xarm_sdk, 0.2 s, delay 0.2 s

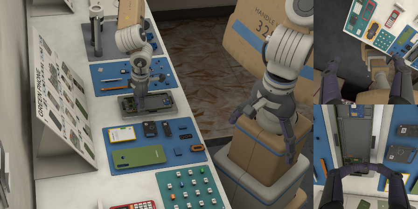R 245 -386 30, -3 -6 -100, 50 87 -7, 3, tips 0 -10 130, 0 10 131. L 386 136 416, 0 0 -100, 0 -100 0, 126, tips 0 75 146, 0 -74 147. Base. Camera 1002 404 1096, -53 -49 -69, -72 69 6
right.set_servo_cartesian([244.7, -386.4, 30.4, -176.2, -0.1, 150.2])
right.set_gripper_position(23)
right.move_thumb(0.0, -10.3, 130.0)
right.move_index(0.0, 9.7, 130.8)
left.set_servo_cartesian([386.1, 136.1, 416.4, -179.9, 0.1, 0.0])
left.set_gripper_position(850)
left.move_thumb(0.0, 74.6, 146.0)
left.move_index(0.0, -74.0, 146.6)
base.move(0.0, 0.0, 0.0)

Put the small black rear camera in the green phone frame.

right.set_servo_cartesian([245.7, -388.7, 22.5, -176.2, 0.3, 149.3])
right.set_gripper_position(0)
right.move_thumb(0.0, -6.5, 127.5)
right.move_index(0.0, 4.5, 127.9)
base.move(0.1, 0.1, 0.0)
